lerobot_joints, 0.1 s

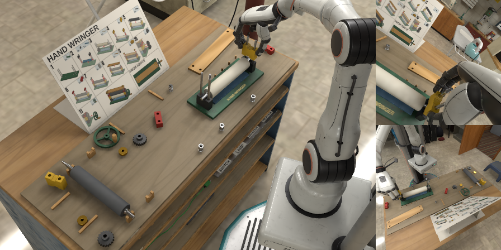R joints 66 7 110 27 48 -81, 386 -456 133, 0 0 -100, 93 -38 0, 50, tips 21 30 176, 34 101 178, 9 102 178, -15 61 79, -31 59 73. Torso joints 410. Camera 212 754 1172, 20 -59 -78, -94 -33 1
{"j1.pos": 65.5, "j2.pos": 7.4, "j3.pos": 109.8, "j4.pos": 26.7, "j5.pos": 47.9, "j6.pos": -81.1, "grip.pos": 37, "thumb_x.pos": 20.6, "thumb_y.pos": 30.4, "thumb_z.pos": 176.3, "index_x.pos": 33.6, "index_y.pos": 101.3, "index_z.pos": 178.0, "middle_x.pos": 8.9, "middle_y.pos": 101.8, "middle_z.pos": 177.6, "ring_x.pos": -14.6, "ring_y.pos": 60.7, "ring_z.pos": 79.3, "little_x.pos": -31.2, "little_y.pos": 59.1, "little_z.pos": 72.6, "t1.pos": 410.1}

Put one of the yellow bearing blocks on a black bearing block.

{"j1.pos": 65.5, "j2.pos": 8.1, "j3.pos": 111.4, "j4.pos": 29.3, "j5.pos": 45.6, "j6.pos": -83.0, "grip.pos": 27, "thumb_x.pos": 21.1, "thumb_y.pos": 33.4, "thumb_z.pos": 175.8, "index_x.pos": 33.6, "index_y.pos": 99.8, "index_z.pos": 177.5, "middle_x.pos": 8.9, "middle_y.pos": 100.3, "middle_z.pos": 177.1, "ring_x.pos": -14.9, "ring_y.pos": 60.5, "ring_z.pos": 78.9, "little_x.pos": -30.5, "little_y.pos": 59.0, "little_z.pos": 72.8, "t1.pos": 410.2}
